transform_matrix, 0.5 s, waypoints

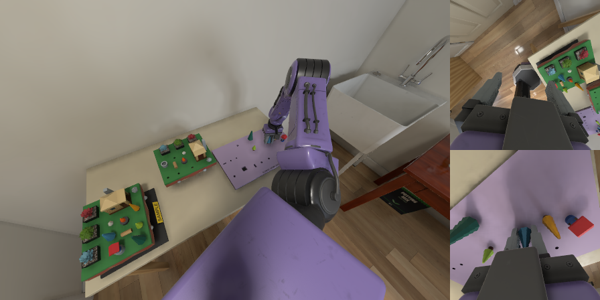R 326 -649 37, 0 0 -100, -62 -79 0, 26. L 400 389 342, 0 0 -100, 50 -87 0, 94. Base. Head -45 53. Camera 102 -53 718, 42 -43 -80, -71 -70 0
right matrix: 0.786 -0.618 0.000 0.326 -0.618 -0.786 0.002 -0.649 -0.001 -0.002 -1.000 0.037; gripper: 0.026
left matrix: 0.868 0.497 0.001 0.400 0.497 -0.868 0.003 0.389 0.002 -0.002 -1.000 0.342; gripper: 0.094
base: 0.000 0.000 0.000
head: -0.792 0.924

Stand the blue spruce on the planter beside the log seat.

right matrix: 0.786 -0.618 0.001 0.382 -0.618 -0.786 0.001 -0.545 0.000 -0.002 -1.000 0.131; gripper: 0.000
left matrix: 0.868 0.497 0.001 0.400 0.497 -0.868 0.002 0.390 0.002 -0.002 -1.000 0.342
